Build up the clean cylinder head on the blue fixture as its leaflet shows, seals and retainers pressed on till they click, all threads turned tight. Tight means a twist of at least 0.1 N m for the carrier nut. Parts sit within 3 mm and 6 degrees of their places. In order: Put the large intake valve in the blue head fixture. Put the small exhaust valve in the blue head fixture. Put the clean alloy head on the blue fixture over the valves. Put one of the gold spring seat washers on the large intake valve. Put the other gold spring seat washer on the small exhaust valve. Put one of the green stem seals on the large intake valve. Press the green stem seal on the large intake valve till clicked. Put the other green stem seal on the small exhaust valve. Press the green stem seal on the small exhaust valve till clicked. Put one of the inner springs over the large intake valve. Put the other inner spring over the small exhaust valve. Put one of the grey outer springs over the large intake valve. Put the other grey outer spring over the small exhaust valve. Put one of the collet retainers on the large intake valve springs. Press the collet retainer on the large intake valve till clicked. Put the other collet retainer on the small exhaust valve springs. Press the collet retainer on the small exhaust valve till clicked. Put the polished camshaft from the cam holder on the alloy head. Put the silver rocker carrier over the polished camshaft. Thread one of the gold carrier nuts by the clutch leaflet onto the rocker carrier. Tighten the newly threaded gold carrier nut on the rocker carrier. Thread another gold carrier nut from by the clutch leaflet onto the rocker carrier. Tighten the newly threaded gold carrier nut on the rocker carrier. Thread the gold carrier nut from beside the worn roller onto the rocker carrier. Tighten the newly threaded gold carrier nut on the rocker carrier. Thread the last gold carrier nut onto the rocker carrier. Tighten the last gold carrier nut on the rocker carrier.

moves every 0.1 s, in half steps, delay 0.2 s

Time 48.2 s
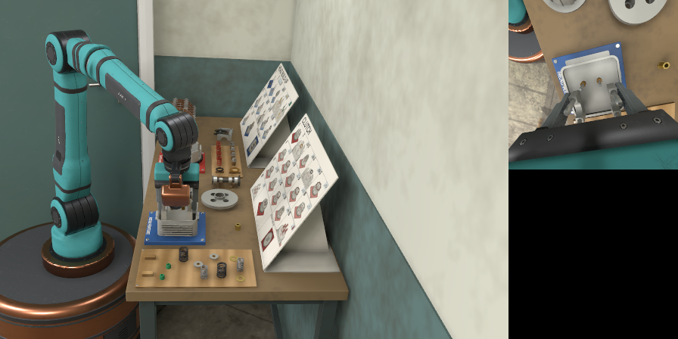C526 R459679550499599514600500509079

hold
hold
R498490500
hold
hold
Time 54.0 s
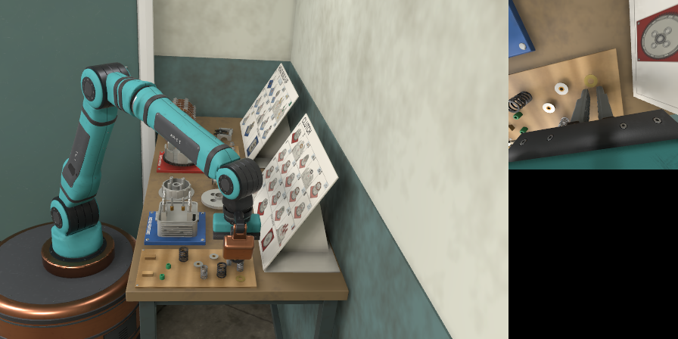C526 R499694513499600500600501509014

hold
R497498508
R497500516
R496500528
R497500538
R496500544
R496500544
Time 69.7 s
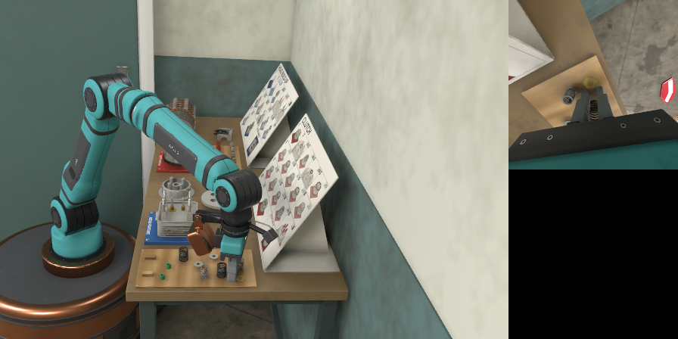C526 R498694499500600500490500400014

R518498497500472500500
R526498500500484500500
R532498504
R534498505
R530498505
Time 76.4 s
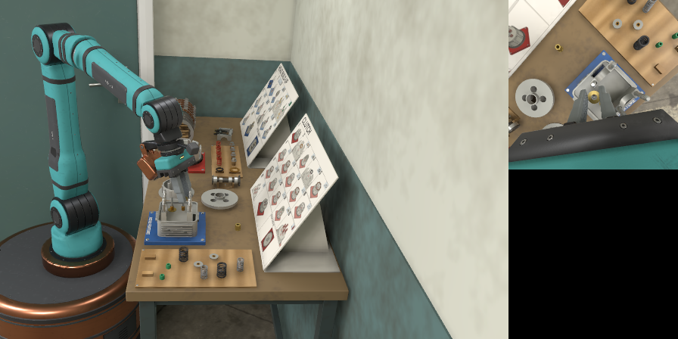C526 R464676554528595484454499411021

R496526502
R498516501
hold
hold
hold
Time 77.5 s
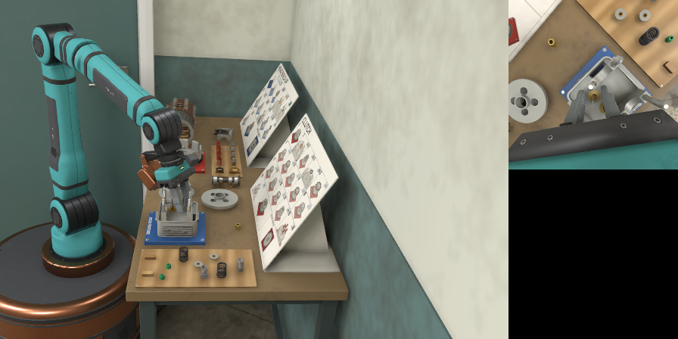C526 R464682554528595484454499411029

R498452501
R499414494
R497376481
R494370458502486504500
R492388428506462512500
R488424394509436522500
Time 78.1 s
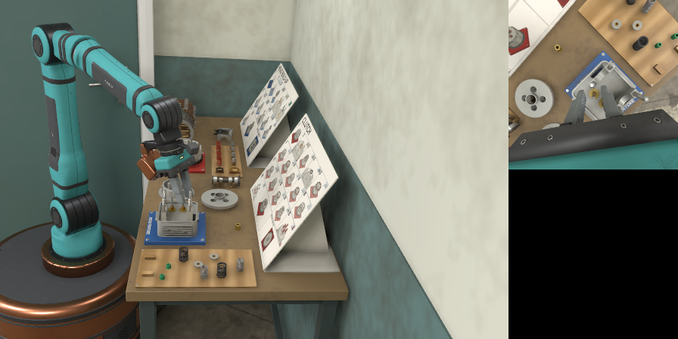C526 R464668552528595484455499411029

R485460365508420529500
R482486348507412534500
R479504343501410535500
R480522355498416532500
R481542379496430528500
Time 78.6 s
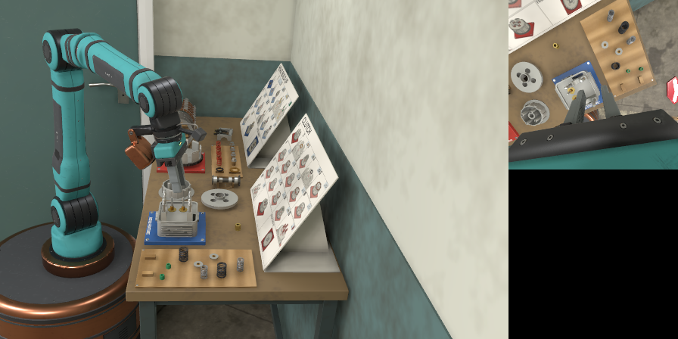C526 R462656529516599499499499400029

R486564410496450520500
R490586441
R495602466
R496612483
R498604495
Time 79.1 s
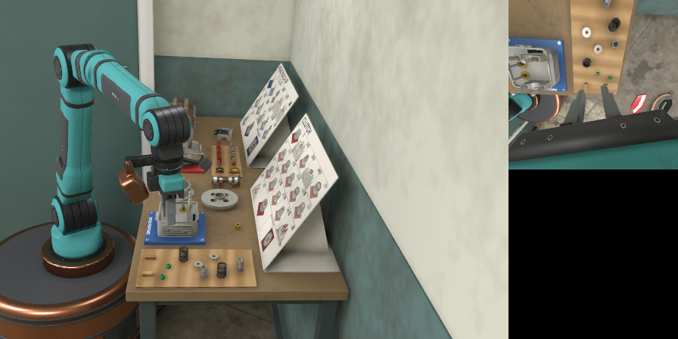C526 R459667507500600501538501408029

R498584499
R497556501
hold
R497510501
hold
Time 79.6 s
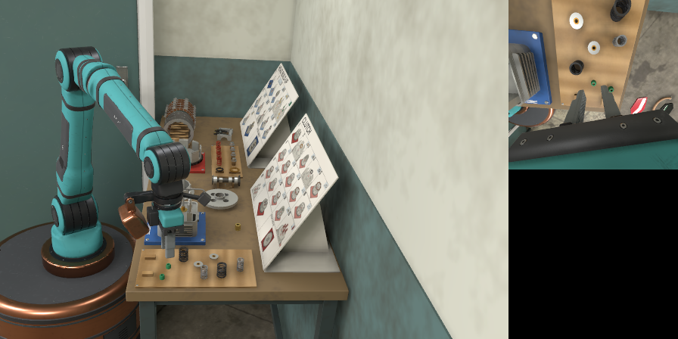C526 R459685506500600501539501408029

hold
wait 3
R499516502498498499493
R500534500
R500546500
R500542500
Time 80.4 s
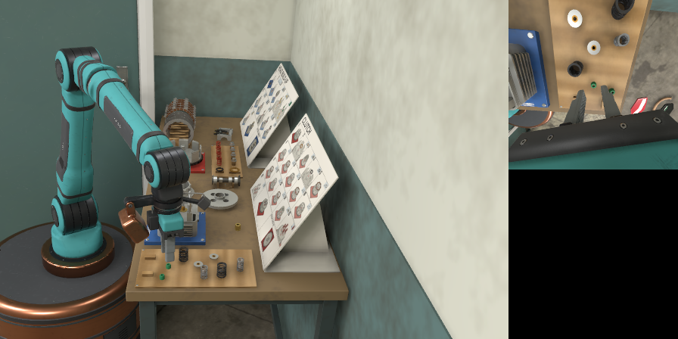C526 R459687506500600500539500408022

R499526502
hold
hold
hold
hold
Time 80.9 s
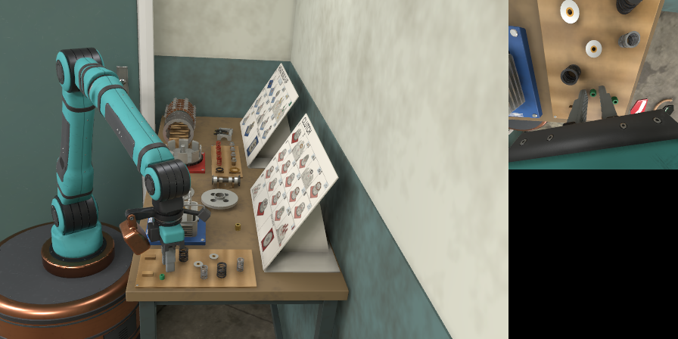C526 R459694506500600500540500408022

R497496501500500500478
hold
hold
hold
R497484501
R497458501
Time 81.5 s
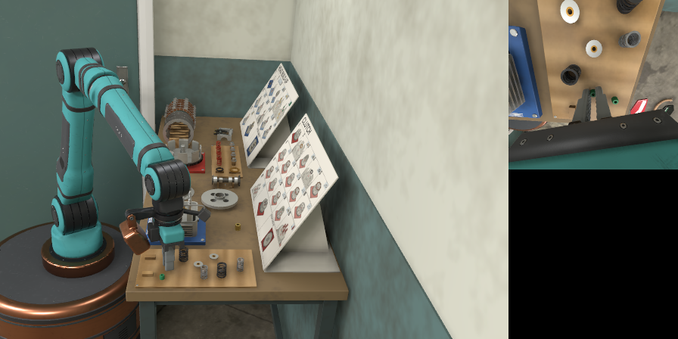C526 R459694506500600500540500408010

R499420502
R498382504
R497358512
R494348528
R492364560
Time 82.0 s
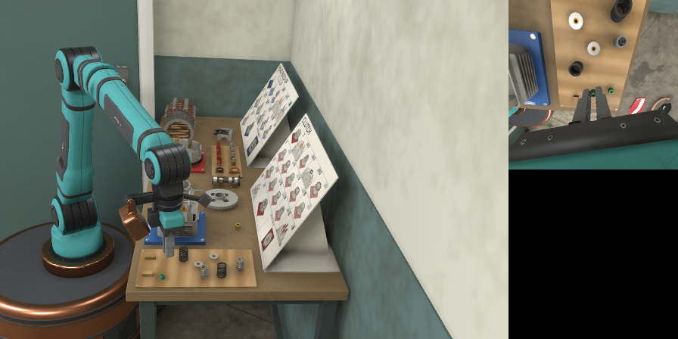C526 R459678506500600500540500408010

R489394597500498500500
R485432631
R481462649500496500500
R481484658
R480496659502496501500
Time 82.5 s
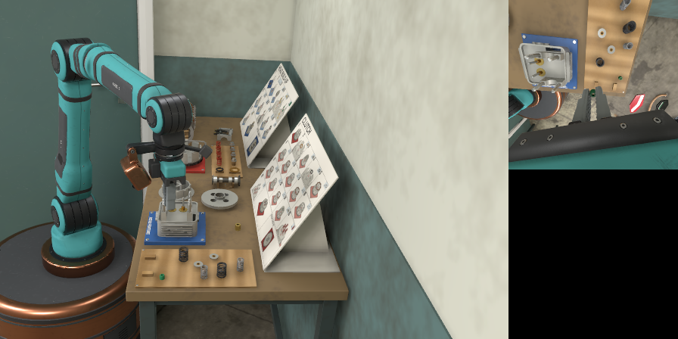C526 R458658525500600499540499409010

R483512646
R486536619
R490554579503498499500
R493560543
R496544518
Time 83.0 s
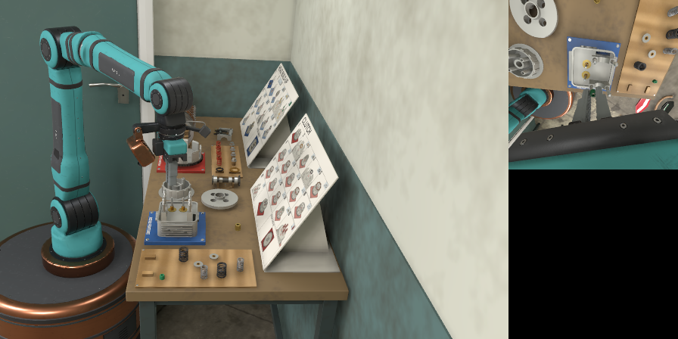C526 R455662552499600500542500409010

R497526507
hold
hold
hold
hold
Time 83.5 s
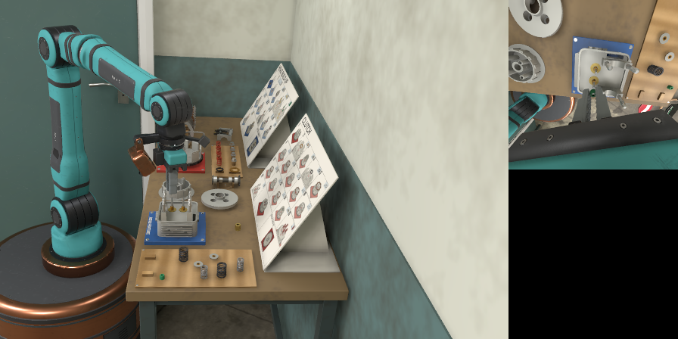C526 R454669554500600500542500409010

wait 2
R498506499
R500516500498500499500
R500522500
R500524500
R497520501
R497516501
R497510501
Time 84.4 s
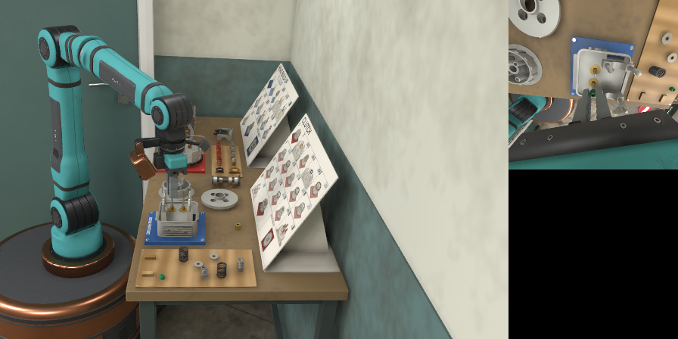C526 R455672554500600500543500409010

hold
hold
hold
hold
R497510501
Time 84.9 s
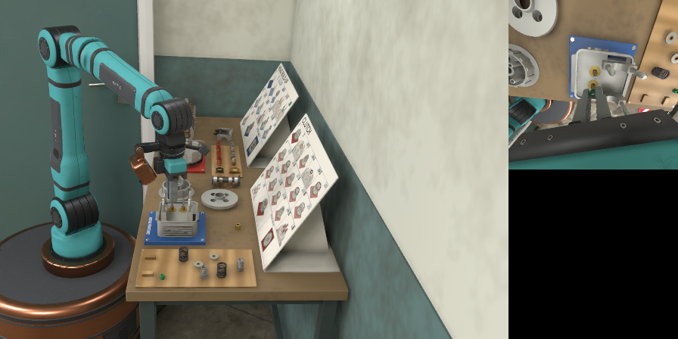C526 R455674554500600500542500409010

R497522501
R497530501
R499526502
R496516503
hold
R497500501
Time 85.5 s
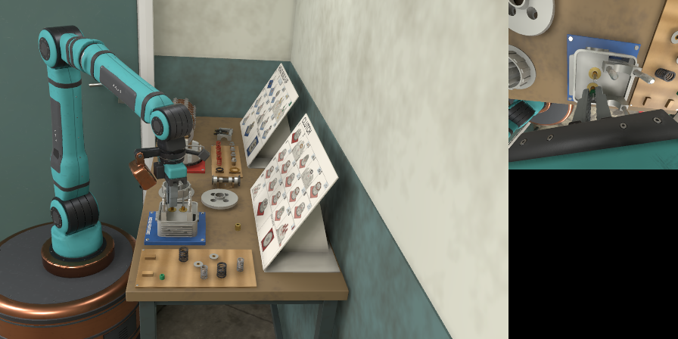C526 R455679554500600500542500409010

hold
hold
hold
hold
R499498502500500500510
R497498501500500500507
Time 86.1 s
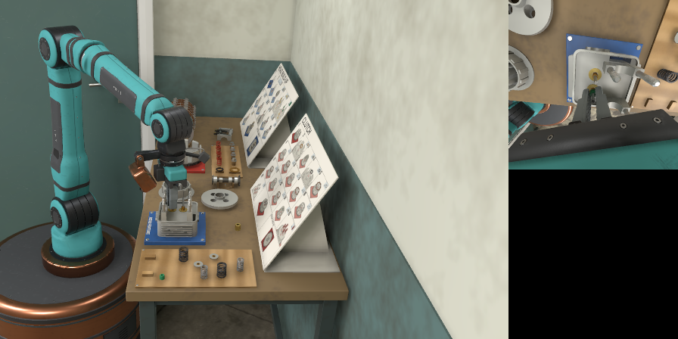C526 R455680554500600500542500409010

R497496501
R497486501
R496478503
R498478504
hold
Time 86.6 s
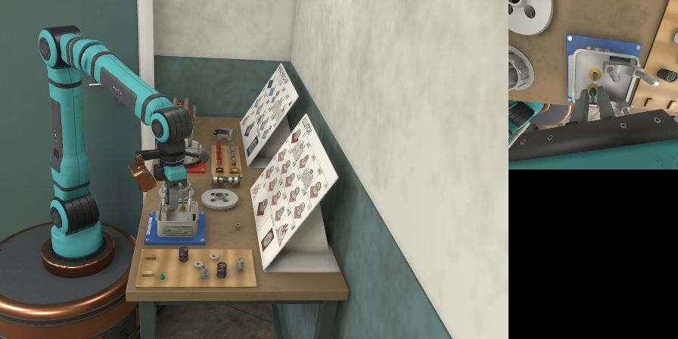C526 R455679554500600500542500409017

hold
R497498501
hold
hold
R497498501500500500491
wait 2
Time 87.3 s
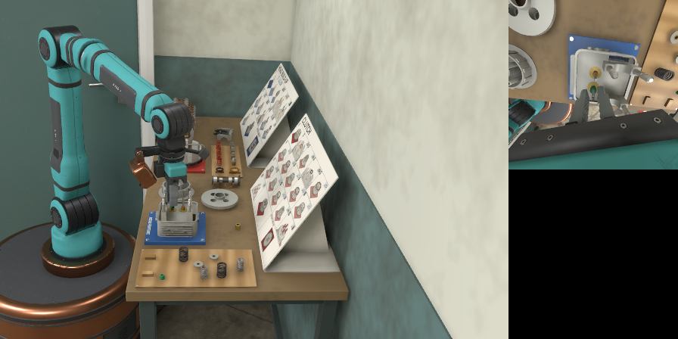C526 R455677554500600500542500409017

hold
R497500501
R497506501
R497510501
R499514502
R499516502
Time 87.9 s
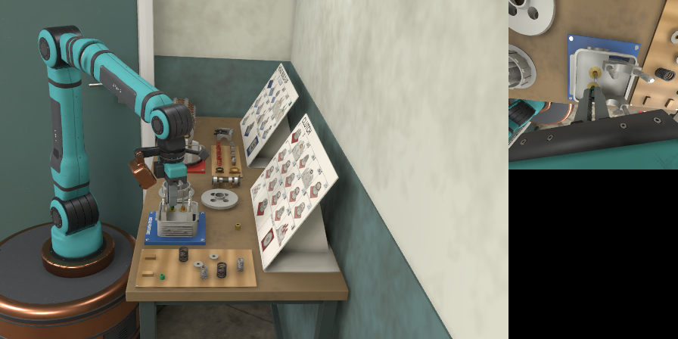C526 R455678554500600500542500409007

R499522502
R499524502
hold
hold
hold
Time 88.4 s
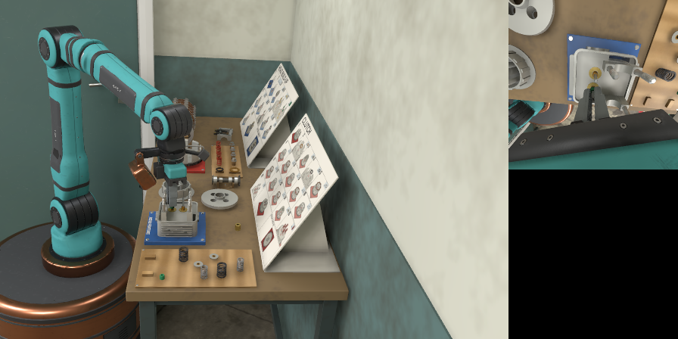C526 R455678554500600499542499409007

R499494502500500500507
R498462499
R499412493
R496368480500502500500
R499368446500514500500
R501390408502526501500
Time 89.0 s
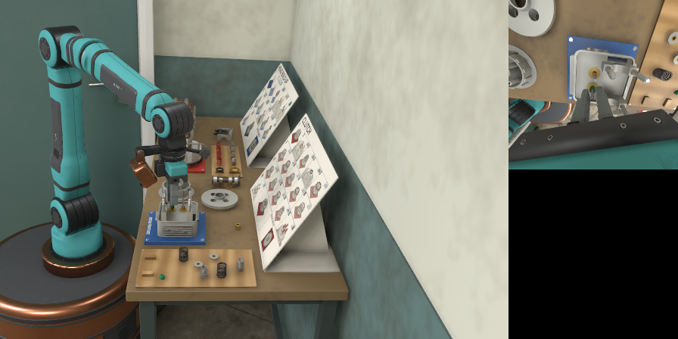C526 R455671553500600499542499409014

R503428372502538501500
R504460351500544500500
R504484341500546500500
R505496338500546500500
R504508340500548500500
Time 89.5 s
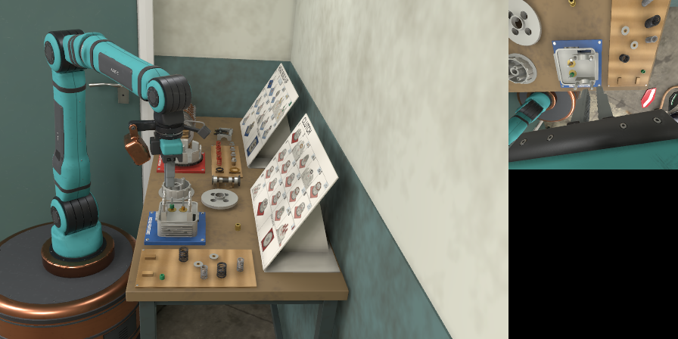C526 R456654532500600500523500403014

R502522349498548500500
R501544374498538500500
R500566406498526500500
R500586440500514500500
R499600468
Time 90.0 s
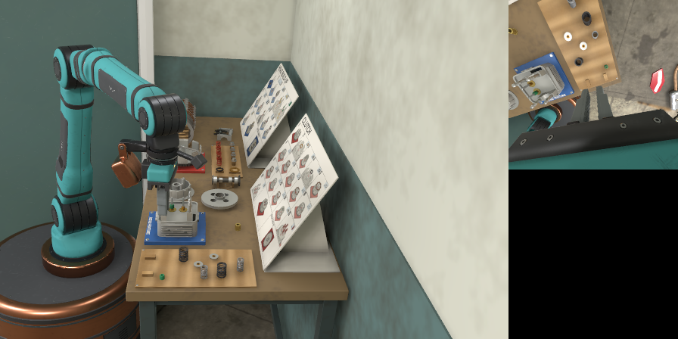C526 R457658502500600501492501400014

R498604486
R497604494
R498588498
R498568500
R496538502
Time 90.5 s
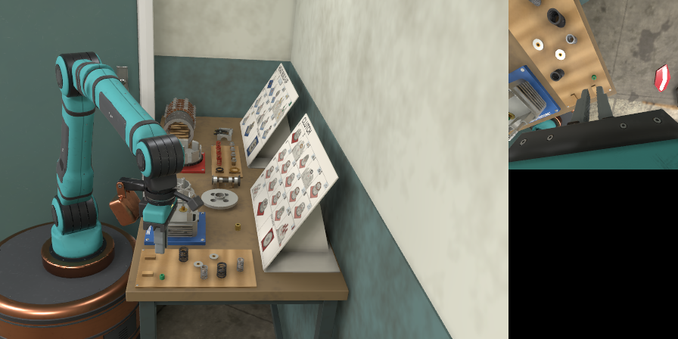C526 R457679496500600501488501401014

hold
R498502502
hold
hold
hold
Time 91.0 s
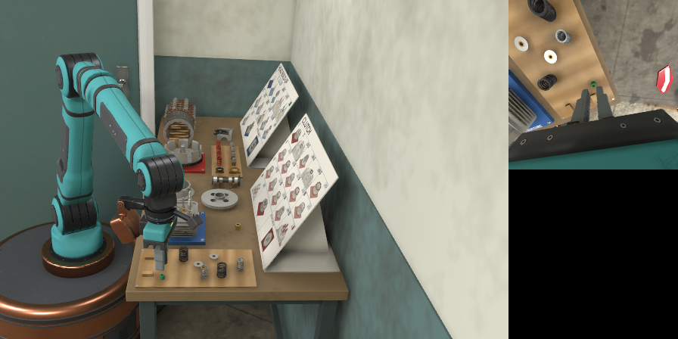C526 R457686496500600501488501401014

hold
R498516500498500498508
R500534498
R500546500
R500542500
R498526502
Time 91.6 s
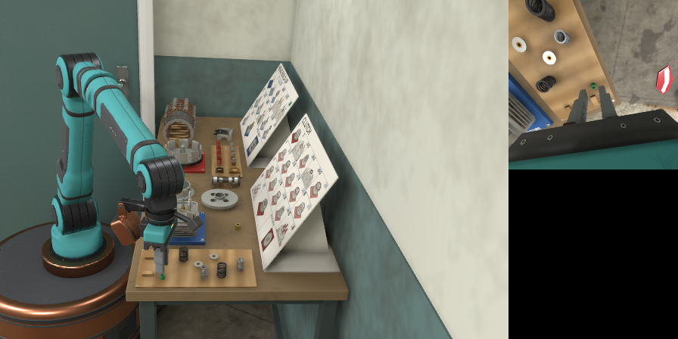C526 R457689495500600500488500401022

hold
hold
R498498500
hold
hold
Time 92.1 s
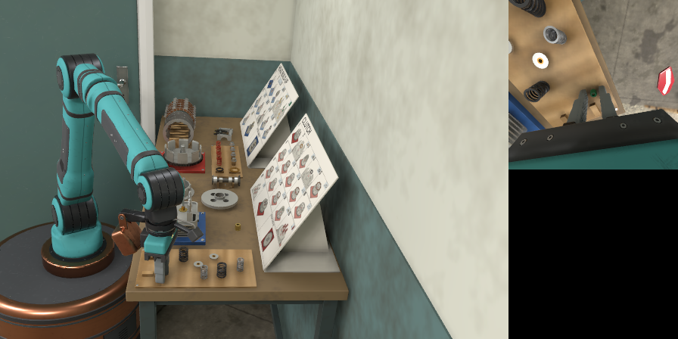C526 R457694495500600500488500401022

hold
R498496502500500500478
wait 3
R498494500
R498468500
R498436500
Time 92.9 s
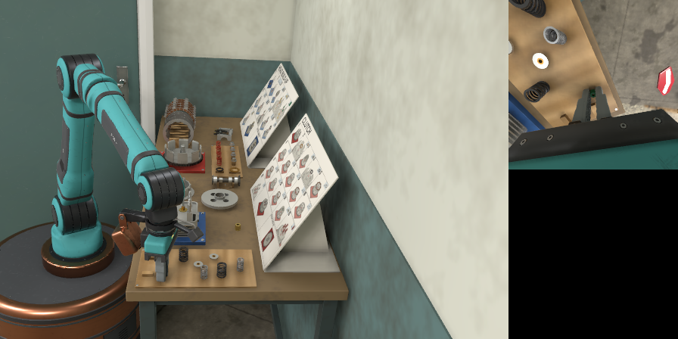C526 R457694495500600500488500401010

R497392504
R497362512
R499352538500502500500
R503362570500504500500
R506398610500508500500
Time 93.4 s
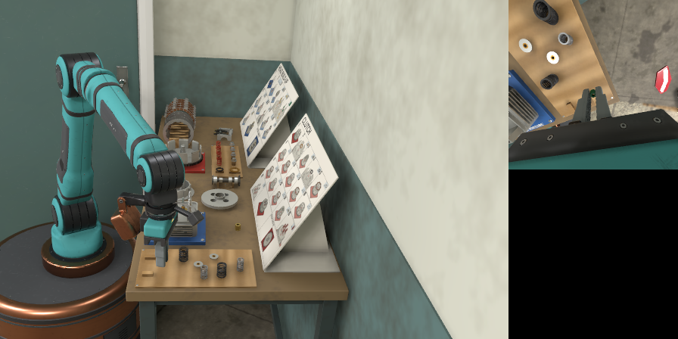C526 R457677496500600500488500401010

R508436640500510500500
R509470660500510500500
R510488666502510500500
R509494669502510500500
R509500667502512500500
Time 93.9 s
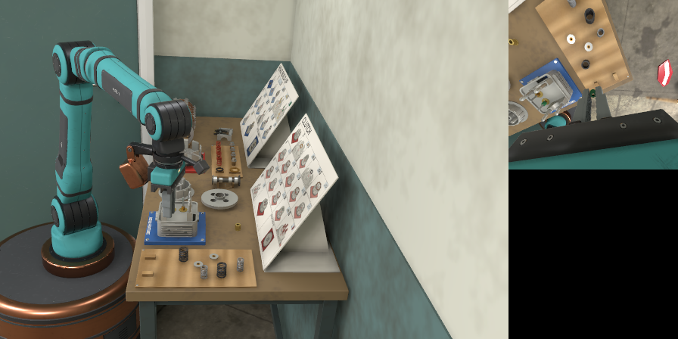C526 R459661520500600499482499402010

R507510656502510500500
R505524634502510500500
R503538590
R502544549
R501534518
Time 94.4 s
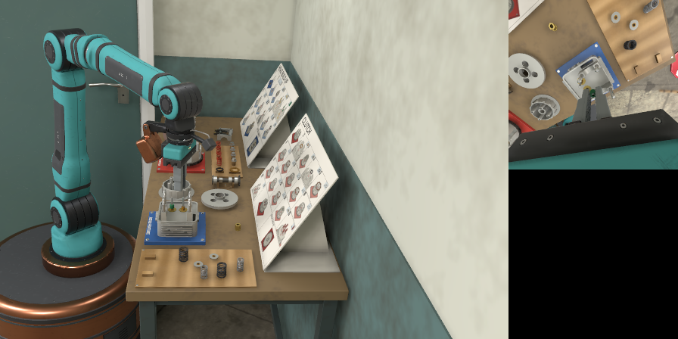C526 R461663551500600499475499403010

hold
hold
hold
hold
hold
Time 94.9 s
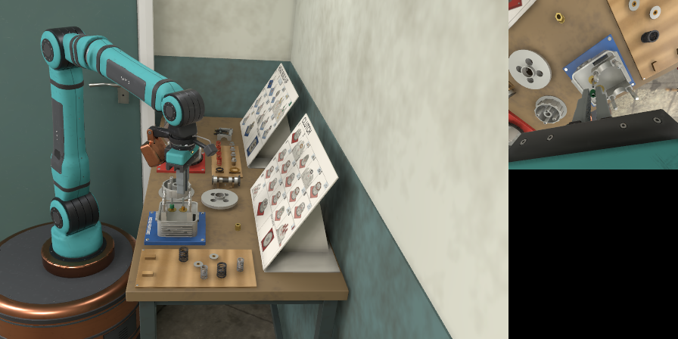C526 R462668555500600500474500403010

hold
R500506500
R502516499
R502524499
R500526500
R498522501
R498518501
hold
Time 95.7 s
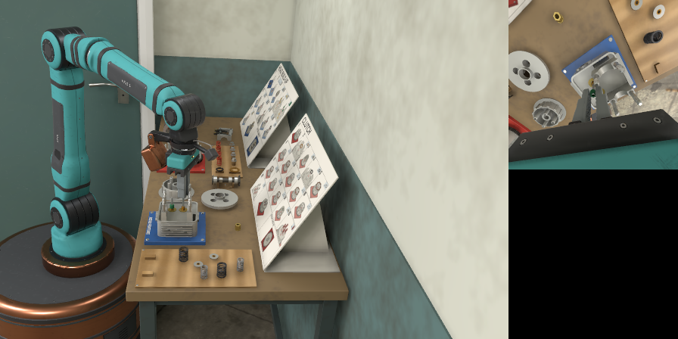C526 R462672555500600500474500403010

hold
hold
hold
R498510501
R498522501
R498530501
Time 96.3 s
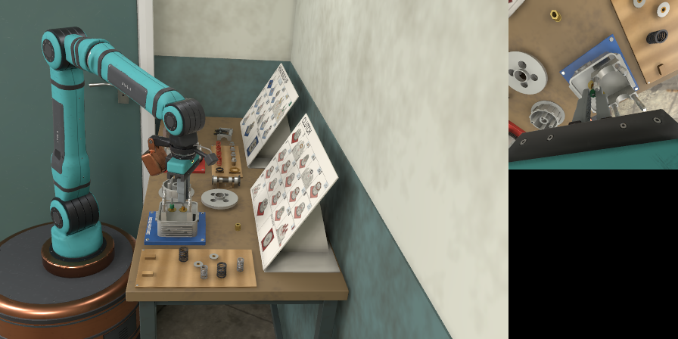C526 R462675555500600500474500403010

R499526502
R497516503
R497508503
hold
R498498501
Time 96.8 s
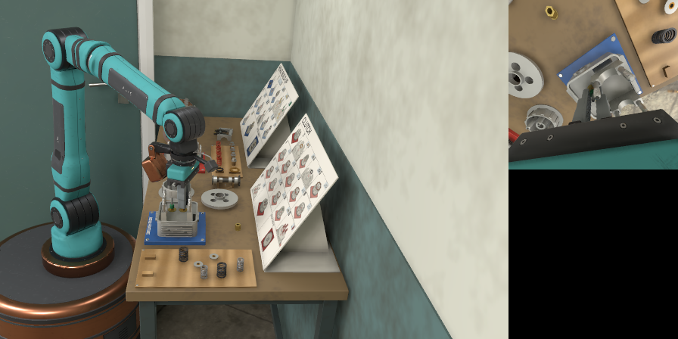C526 R462680555500600500474500403010

hold
hold
R498496501500500500510
R498496501500500500507
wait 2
R497492503
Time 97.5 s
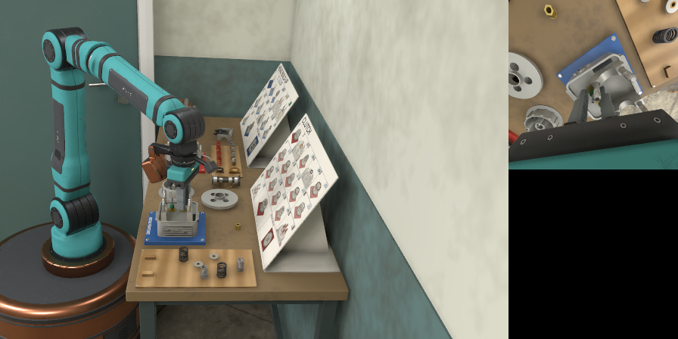C526 R462680554500600500474500403017

R497482503
R497476503
hold
hold
R498496501
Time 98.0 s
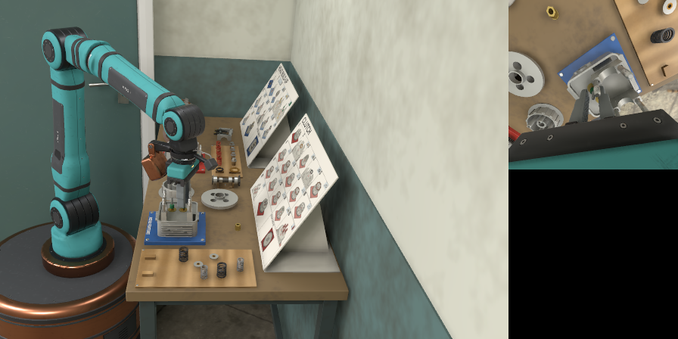C526 R462677555500600500474500403017

hold
hold
R498496501499500498491
hold
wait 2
R499502502
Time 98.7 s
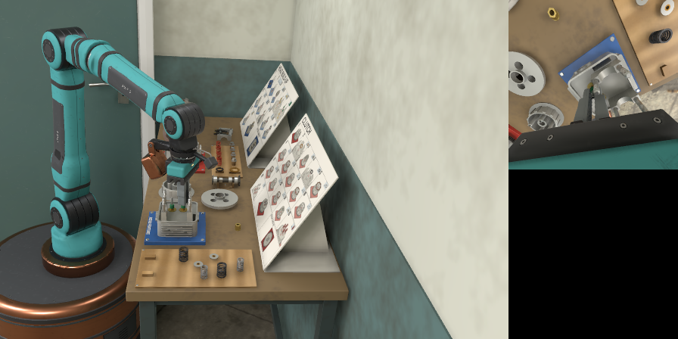C526 R462677554500600500474500403007

R499506502
R499512502
R496514501
R496516501
R496520501
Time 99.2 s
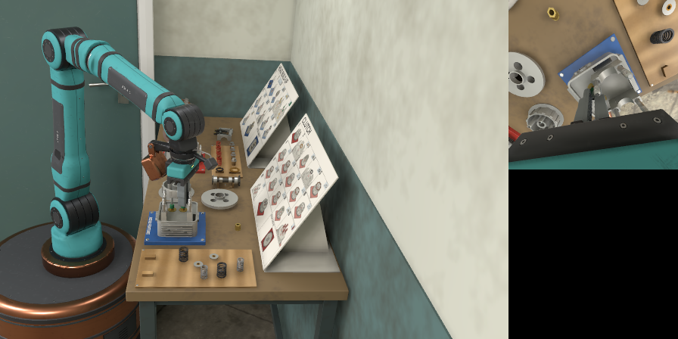C526 R462678555501600500474500403007

R498522501
R498522501
hold
hold
R496494501501500502520
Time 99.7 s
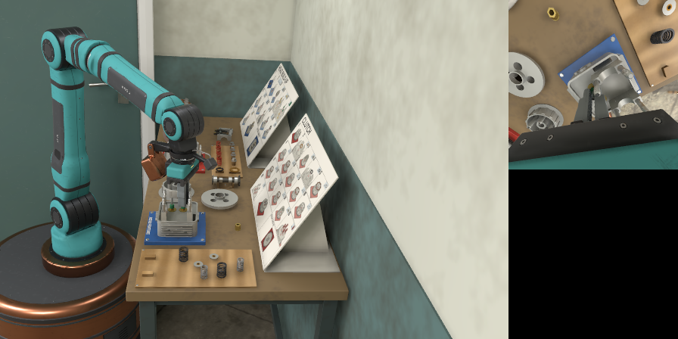C526 R462678555501600500474500403007

R498462499
R503412487
R507372471500496500500
R520378435500480500500
R533406398500462500500
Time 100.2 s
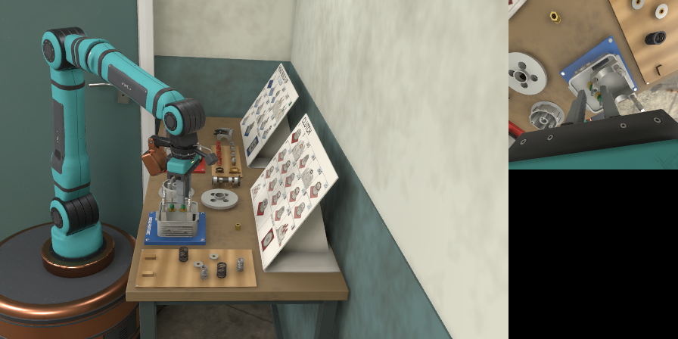C526 R463669553500600500474500403027

R544444368500450500500
R549474353500446500500
R550490346500444500500
R550500345500444500500
R547512352500444500500
